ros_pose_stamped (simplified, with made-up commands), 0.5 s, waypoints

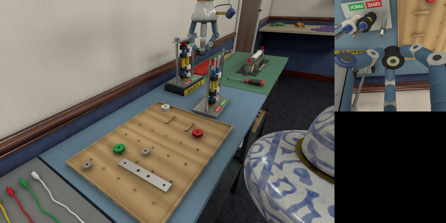R 486 -199 1051, 0 1 -100, 57 82 1, 30, tips 0 -18 146, 22 12 146, -22 12 147. Base. Camera 184 442 1220, 50 -69 -52, -82 -57 -4
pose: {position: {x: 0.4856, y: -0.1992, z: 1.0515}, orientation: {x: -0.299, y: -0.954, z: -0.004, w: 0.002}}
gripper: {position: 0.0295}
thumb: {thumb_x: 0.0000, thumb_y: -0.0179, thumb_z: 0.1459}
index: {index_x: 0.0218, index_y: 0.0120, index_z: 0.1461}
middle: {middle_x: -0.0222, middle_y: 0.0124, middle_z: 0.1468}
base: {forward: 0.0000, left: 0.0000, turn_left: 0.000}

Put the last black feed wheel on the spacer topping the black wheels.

pose: {position: {x: 0.4572, y: -0.2670, z: 1.0486}, orientation: {x: -0.259, y: -0.966, z: 0.000, w: 0.002}}
gripper: {position: 0.0145}
thumb: {thumb_x: 0.0000, thumb_y: -0.0108, thumb_z: 0.1429}
index: {index_x: 0.0109, index_y: 0.0077, index_z: 0.1420}
middle: {middle_x: -0.0097, middle_y: 0.0060, middle_z: 0.1420}
base: {forward: -0.0001, left: -0.0001, turn_left: 0.000}
